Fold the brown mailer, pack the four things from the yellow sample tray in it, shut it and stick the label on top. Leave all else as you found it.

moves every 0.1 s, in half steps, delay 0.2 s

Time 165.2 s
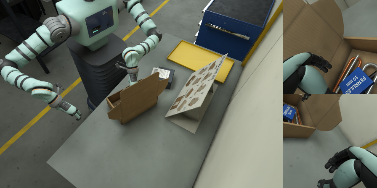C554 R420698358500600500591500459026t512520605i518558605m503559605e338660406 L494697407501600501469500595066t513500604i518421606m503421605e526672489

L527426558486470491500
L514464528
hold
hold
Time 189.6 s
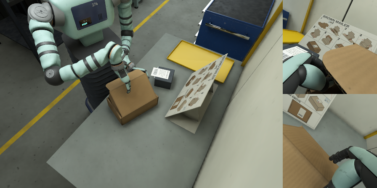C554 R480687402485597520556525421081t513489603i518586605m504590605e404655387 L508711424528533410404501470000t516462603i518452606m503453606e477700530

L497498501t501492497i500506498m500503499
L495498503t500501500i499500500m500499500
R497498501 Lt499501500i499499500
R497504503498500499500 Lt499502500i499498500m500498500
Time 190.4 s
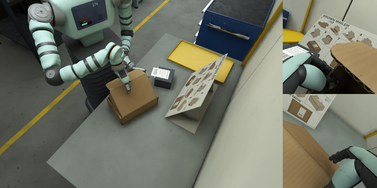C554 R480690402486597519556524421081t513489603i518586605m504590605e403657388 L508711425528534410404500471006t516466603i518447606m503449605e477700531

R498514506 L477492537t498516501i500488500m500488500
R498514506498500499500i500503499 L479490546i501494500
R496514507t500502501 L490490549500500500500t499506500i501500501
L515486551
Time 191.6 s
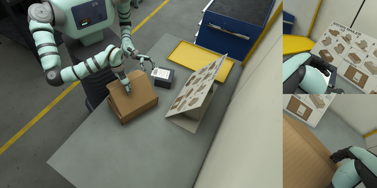C554 R479694403488598517555521419081t513489603i518590604m503590605e403659389 L515706448527534410404500471040t513486604i518434605m503434605e473695553

Ri499498500
hold
hold
hold
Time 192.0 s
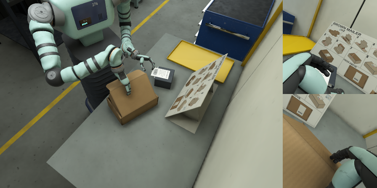C554 R480694403488598517555521419081t513489603i517589604m503590605e403659389 L515706447527534410404500471040t513486604i518434605m503434605e473695553

Rt501502500
Ri500499500
Ri500498501
Rt500502500i500496501
R497500501499500497500t500511503i500490503 L502496501501502496500
R496504494490500492500t500514503i500489502m500497500 L520486498513508481500e512500502
R493510489479500487500i500491502 L538476494526516466500e539498502
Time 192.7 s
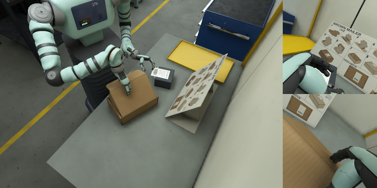C554 R480694403489598515555519419081t513493604i517586605m503589606e402660389 L515706447527535410404504473040t513487604i518435605m503434605e473695553

R494512494474500483500t499509501 L546472490532520460500e572494505
R494516500474500483500t498507500 L547470490533522456500e589488506
R496516501476500484500i500497500m500499500 L547470490532522456500e593480506
R497516501476500484500t498505500i500497500 L546472488531522458500e596472504
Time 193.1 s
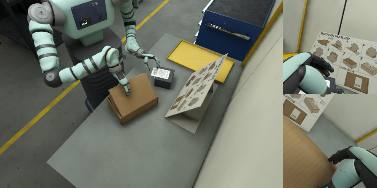C554 R479697401500600499556499417070t514501605i518579606m503587605e398664390 L524701446526546415406533489040t513487604i518435606m503434605e487694553

R497514501476500484500t498505500i500497500m500498500 L546472488531520458500e594466502
R496514499478500484500t499506500i500497500m500497500 L542472489530518459500e586462501
R496512499481500487500 L525482494519512475500
R496510501484500491500t500506500i500497500m500497500 L507492498
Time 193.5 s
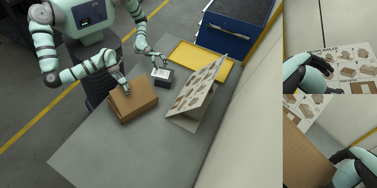C554 R479700401512598482555479419065t513503605i518576606m503585605e395667392 L535696443531556423422561514040t513487604i518435606m503434605e507687554

R496506501492500493500t500506500i500497500
R498502499497500497500t500506500i500497500m500497500
Rt500506500i500496500
Ri500495500m500498500
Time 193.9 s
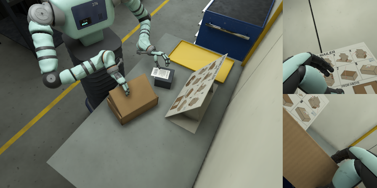C554 R479701401516596476554471421060t513506605i518575606m503582605e394668393 L536696443531557424425564517040t513487604i518435606m503434605e509685554

Rt500506500m500498500
R498498499
hold
Rt500506500i500495500m500499500
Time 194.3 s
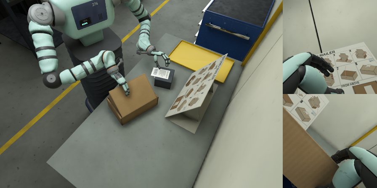C554 R479701401516596476554471421057t513507605i518574606m503579605e394668393 L536696443531557424425563517040t513487604i518435606m503434605e509685554

Rm500499500
L496496499
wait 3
R494508504493500496500
R493516508486500491500
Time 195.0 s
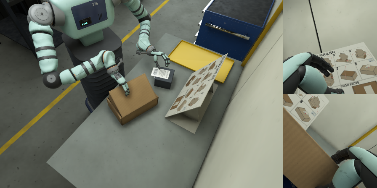C554 R479701401516596476554471421057t513507605i518574606m503579605e394668393 L536696443531557424425563517040t513487604i518435606m503434605e509686554

R491520510483500488500
R491522510483500488500
R492522510483500488500
R493522508485500489500t500506500i499494500m500499500
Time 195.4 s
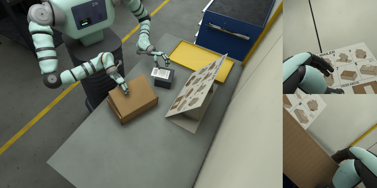C554 R478706403524590463550456426056t513508605i518574606m503579605e393672395 L536696443531557424425563517040t513487604i518435606m503434605e509686554

R494524506485500489500
R494522506485498489500
R494514504489498494500
R497504501496500499500e504498499
